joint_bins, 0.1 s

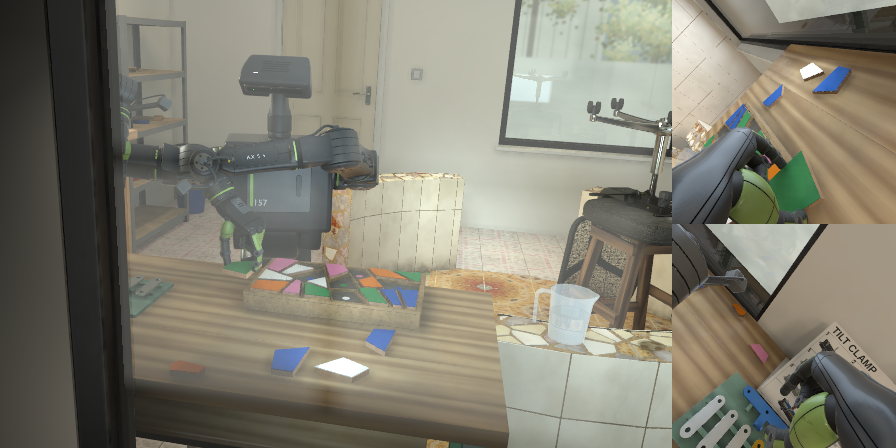R joints 129 83 -83 124 94 -98 42, 351 -350 243, 1 0 -100, 100 -3 1, 24, tips 16 20 125, 15 73 126, 7 44 74, -10 41 66, -22 39 59. L joints 110 -14 -99 74 91 -112 142, 436 -84 103, 0 0 -100, -50 -86 0, 35, tips 16 -11 125, 15 -77 125, 6 -45 62, -10 -43 56, -22 -42 50. Torso joints 322. Base. Camera 1705 -45 559, -95 12 -28, 11 99 5

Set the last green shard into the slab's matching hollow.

128 128 128 128 128 128 128 62 128 128 128 128 128 128 128 128 128 128 128 128 128 128 128 128 128 128 128 128 128 128 53 128 128 128 128 128 128 128 128 128 128 128 128 128 128 128 128 125 129 140
